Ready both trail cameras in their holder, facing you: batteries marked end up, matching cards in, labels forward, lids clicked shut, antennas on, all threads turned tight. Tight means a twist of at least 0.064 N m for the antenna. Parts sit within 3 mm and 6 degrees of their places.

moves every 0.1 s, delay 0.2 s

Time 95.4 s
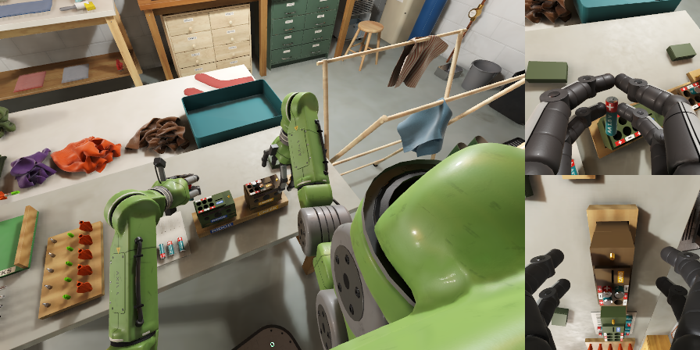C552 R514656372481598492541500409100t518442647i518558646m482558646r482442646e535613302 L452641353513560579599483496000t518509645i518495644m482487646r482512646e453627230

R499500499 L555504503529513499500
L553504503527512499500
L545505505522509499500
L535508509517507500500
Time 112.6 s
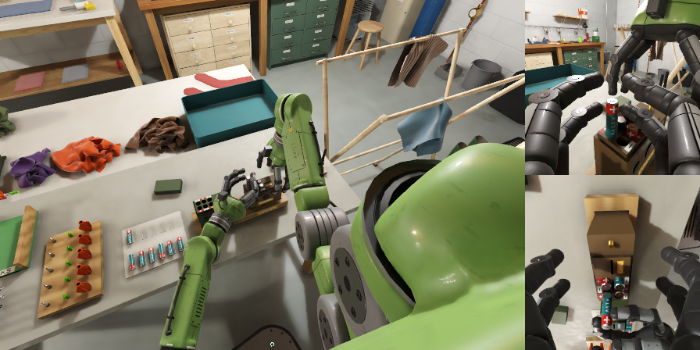C552 R510656370481598492539500408100t518442647i518558647m482558646r482442646e533613301 L491649363542494591591500458018t518517646i518483646m482482647r482518646e457644230

hold
L496499494500500501500
L490498485500502503500
L482496482501507508500
L473494487501514515500
L467495491500518521500
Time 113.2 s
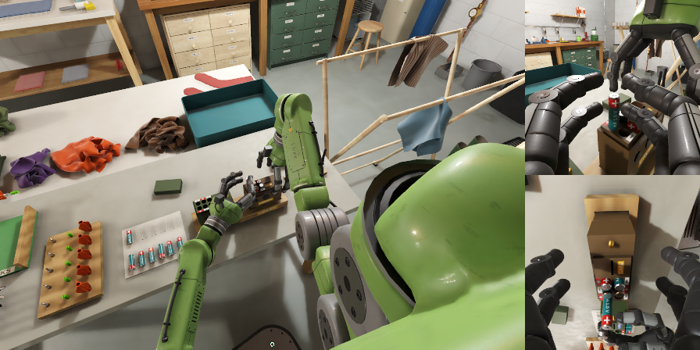C552 R510656370481598492539500408100t518442647i518558647m482558646r482442646e533613300 L488648359545496589589503456018t518517646i518483646m482482647r482518646e456645227

L465496493500519523500
R488507496501500496500 L466496493500520523500
R467520488504500490500 L466495493500520523500
R457530484506500487500 L466494493500520523500
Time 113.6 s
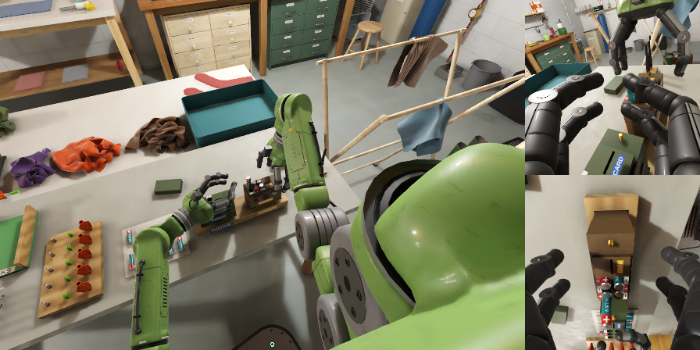C552 R510656370481598492539500408100t518442647i518558647m482558646r482442646e533613301 L475647355565513575570529434018t518517646i518483646m482482647r482518646e452643231

R460533484505500488500 L466493492500521523500
R473526489504500492500 L466493492500521524500
R489512495 L468493493500520524500
L470493494500520524500
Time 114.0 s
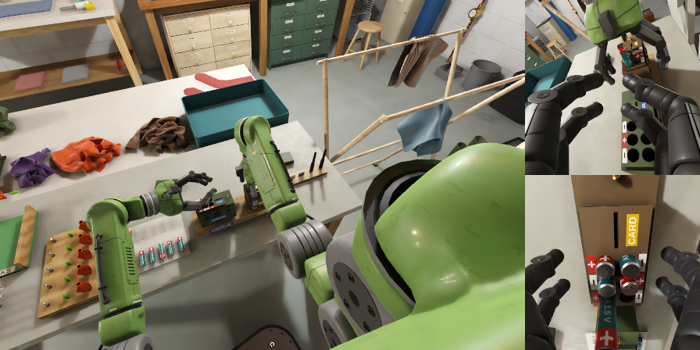C552 R494669364499600499539499408100t518442647i518558647m482558646r482442646e526621296 L461646351576537553534547419018t518517646i518483646m482482647r482518646e443636245

L471494493500521524500
L472497492500521523500
L475501491500520523500
L479508488500520524500
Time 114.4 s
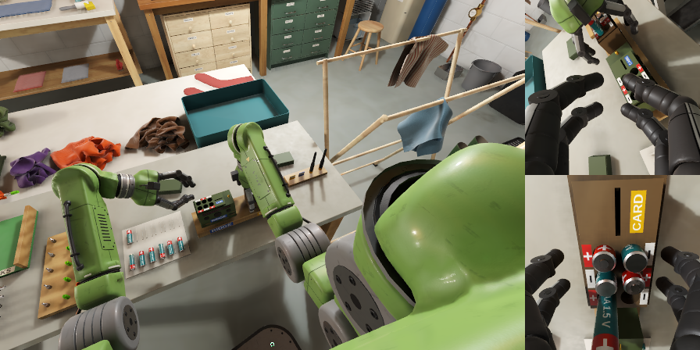C552 R492671363500600500539500408100t518442647i518558647m482558646r482442646e524623294 L447645347571564531491552415018t518517646i518483646m482482647r482518646e434625258

L485516486500521524500
L491523485500520523500
L496531482500520523500
L499536480501520523500
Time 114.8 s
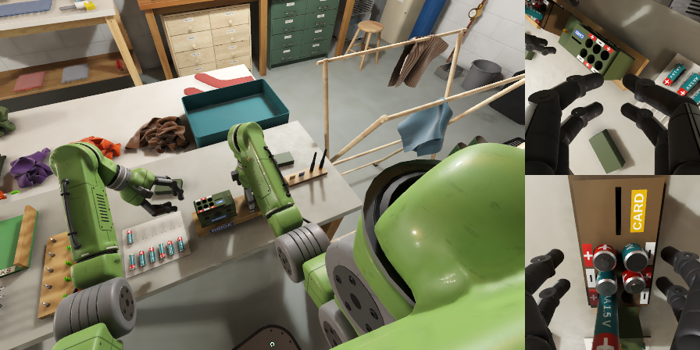C552 R493671363500600500539500408100t518442647i518558647m482558646r482442646e525623294 L438651342551585512449541425018t518517646i518483646m482482647r482518646e434619265

L500538480501520523500
L501538480500519523500
L501539480500519523500
L500529484500515518500
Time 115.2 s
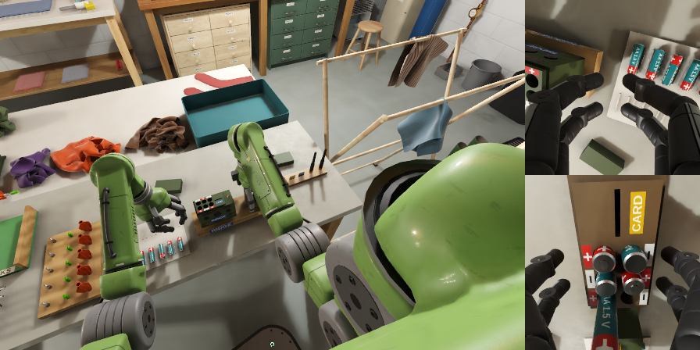C552 R492671363500600500539500408100t518442647i518558647m482558646r482442646e525623294 L436668334520598502418518445018t518517646i518483646m482482647r482518646e441626261

L499513492500507509500
hold
hold
hold
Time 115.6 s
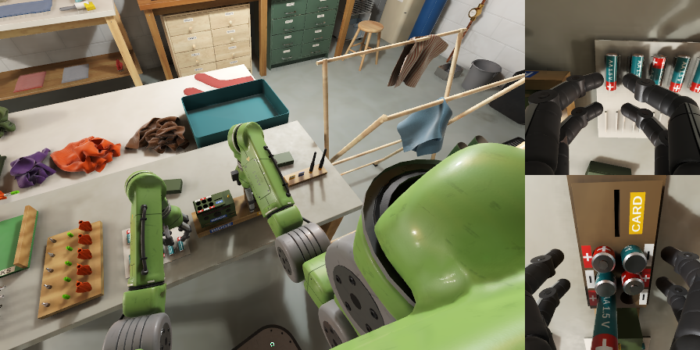C552 R492671364500600500539500408100t518442647i518558647m482558646r482442646e524623295 L435678329500600500408500461018t518517646i518483646m482482647r482518646e448634255

hold
L501499498
R500498499
R500498499 L501499498
hold
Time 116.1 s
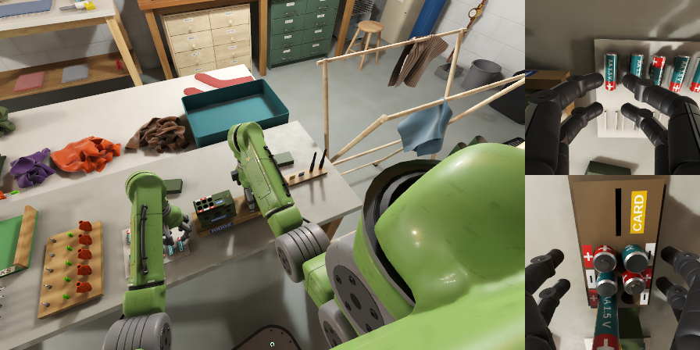C552 R492671364500600500539500408100t518442647i518558647m482558646r482442646e525623294 L435678329500600500408500460018t518517646i518483646m482482647r482518646e448634255

hold
R500503498 L503504491t500498500i500502500m500503499r500498500
R499507498 L507509484t500496500i500504500m500506499r500496500
R499509498 L508511481t500496500i500504500m500505500r500496500
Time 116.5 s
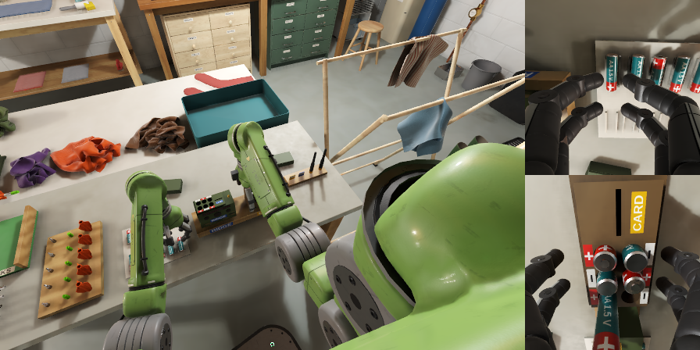C552 R492671364500600500539500408100t518442647i518558647m482558646r482442646e524622295 L436678328500600500408500460018t518517646i518483646m482482647r482518646e448634254

R501509498 L507511483t500496500i500504500m500504500r500496500
R501514498 L505512490t500496500i500504500m500504500r500496500
R501520499 L502511495t500499500i500501500m500502500r500499500
R501524500 L503507493t500496499i500507498m500507498r500493498
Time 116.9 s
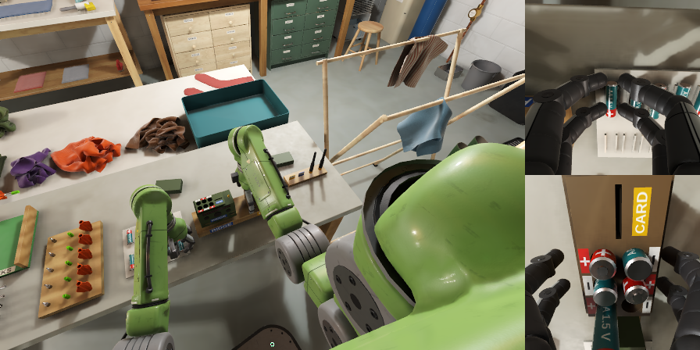C551 R492674364500600501539501408100t518442647i518558647m482558646r482442646e524624295 L439683322500600500408500460009t518513646i518487646m482487646r482514646e450638248

R501523500 L505502488t500500501i500501500m500501500r500499500
R501517498 L507500484t500497499i500505498m500505498r500495498
R502510497 L507500484t500496498i500505498m500507497r500493497
L504500490t500500501i500499501m500500501r500498500
